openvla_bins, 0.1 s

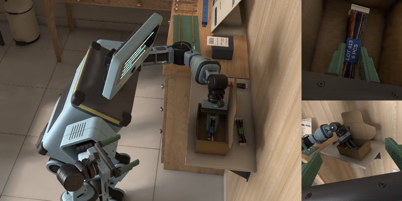R -84 169 1345, 82 -36 44, 56 65 -52, 110. L 272 121 1763, -8 97 24, -99 -10 8, 23. Base. Camera 1417, 1 -68 -74

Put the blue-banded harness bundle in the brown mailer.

128 128 128 128 128 128 255 128 128 128 128 128 128 97 128 128 128
